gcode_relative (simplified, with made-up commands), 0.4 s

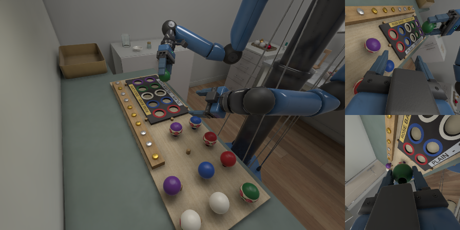R 407 -365 172, 53 50 -68, -71 -18 -68, 53. L 434 -143 159, 2 -84 -54, -76 -36 54, 75. Base. Camera 836 130 511, -53 -53 -66, -74 67 7

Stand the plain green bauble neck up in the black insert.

T1 G91 G1 X-23.7 Y-61.7 Z-7.3 A-13.8 B7.6 C-3.0 S47.1
T2 G91 G1 X-10.9 Y0.5 Z-14.6 A14.0 B-2.1 C0.9 S75.1
